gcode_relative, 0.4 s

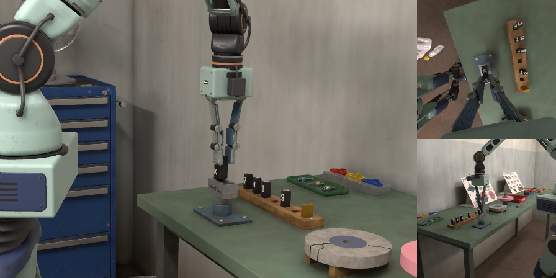R 382 332 989, 0 -1 -100, 91 42 0, 15. Base. Camera 257 -1061 1287, 6 98 -19, 100 -6 3

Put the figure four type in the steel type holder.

G91 G1 X-0.1 Y0.8 Z-3.4 A0.0 B0.0 C0.0 S0.0
